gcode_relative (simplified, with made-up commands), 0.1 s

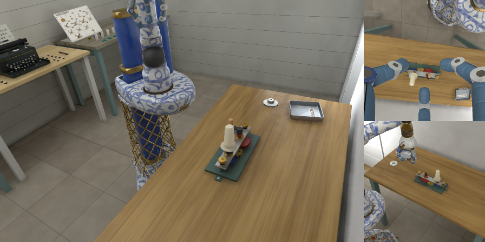R 362 -163 1314, 0 0 -100, 0 100 0, 52, tips 0 -34 147, 29 17 147, -29 17 147. Base. Camera 1113 -585 1504, -68 46 -57, 60 79 -8

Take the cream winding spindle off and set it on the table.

G91 G1 X0.0 Y0.0 Z0.0 A0.0 B0.0 C0.0 S52.1
M100 (base) 16.9 -12.2 0.0
